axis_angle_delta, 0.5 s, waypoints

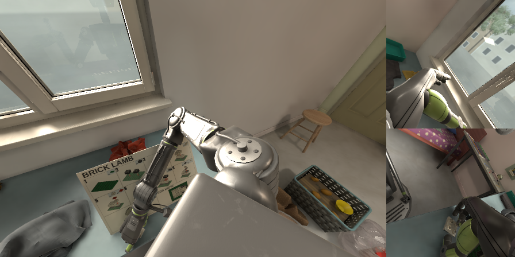R 297 -26 736, 14 3 -99, -14 99 1, 28, tips 16 17 107, 16 76 107, 6 44 74, -10 40 66, -22 39 60. L 511 204 1227, 62 -77 -12, -78 -63 -2, 96, tips 15 12 123, 21 -106 124, 4 -106 125, -13 -107 122, -28 -104 102. Head -59 44. Camera 65 -70 1422, 37 -62 -70, -86 -52 0

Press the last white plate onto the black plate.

right position: 0.0 0.0 -0.1; rotation: -0.94 -0.03 0.33 0.1; gripper: 1.8; thumb: 0.1 0.6 0.0; index: 0.0 -0.9 0.1; middle: 0.0 0.0 -0.1; ring: 0.0 0.0 0.0; little: 0.0 0.0 -0.1
left position: 0.0 0.0 0.0; rotation: 0.97 0.23 -0.09 0.1
